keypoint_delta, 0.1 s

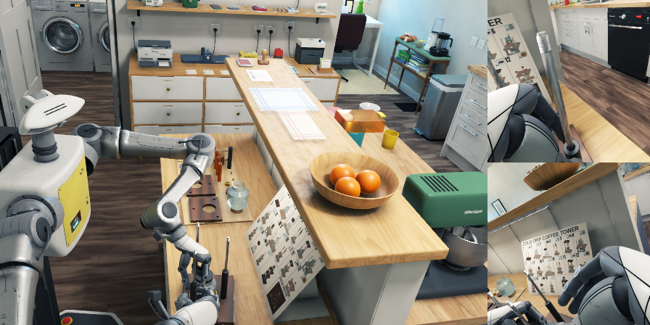R -57 798 720, -27 50 82, 95 0 31, 19, tips 16 33 134, 25 69 135, 6 68 135, -11 69 131. L -68 961 903, -1 91 -42, -100 2 7, 6, tips 16 -35 134, 17 -65 135, 7 -48 68, -11 -47 60. Base. Camera 1888, 4 50 86, 100 -8 0

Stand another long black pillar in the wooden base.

R500500500496500498505500501t500500500i500500500m500500500r500500500 L500500500505501499494501500t500496499i501504499m500500500r500500500 B500500500
